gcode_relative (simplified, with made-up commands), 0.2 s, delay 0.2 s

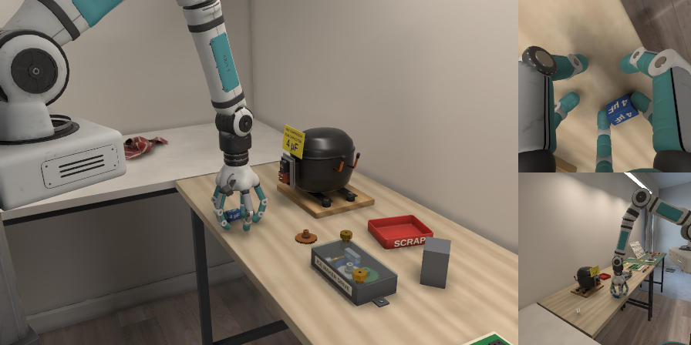R 506 0 18, 0 0 -100, 32 95 0, 67, tips 0 -41 147, 38 -12 147, 25 33 147, -25 33 147, -38 -13 147. Base. Camera -208 -804 550, 65 67 -36, 71 -71 -3

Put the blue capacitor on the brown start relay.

G91 G1 X-0.1 Y0.0 Z18.4 A0.0 B0.0 C0.0 S65.1
